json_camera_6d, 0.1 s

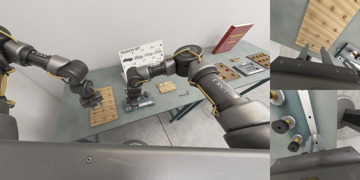R -19 118 659, -6 61 79, 31 76 -57, 14. L -243 107 584, 0 59 81, 85 -43 31, 40. Base. Camera 654, 0 -59 -81
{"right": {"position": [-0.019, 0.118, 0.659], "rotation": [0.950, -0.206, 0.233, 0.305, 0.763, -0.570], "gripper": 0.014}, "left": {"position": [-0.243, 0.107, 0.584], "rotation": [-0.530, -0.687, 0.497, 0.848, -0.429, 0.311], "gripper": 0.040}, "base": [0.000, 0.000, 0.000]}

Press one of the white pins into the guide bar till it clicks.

{"right": {"position": [-0.019, 0.122, 0.665], "rotation": [0.950, -0.205, 0.235, 0.305, 0.765, -0.567], "gripper": 0.000}, "left": {"position": [-0.244, 0.107, 0.585], "rotation": [-0.530, -0.687, 0.497, 0.848, -0.430, 0.310], "gripper": 0.040}, "base": [0.000, 0.000, 0.000]}
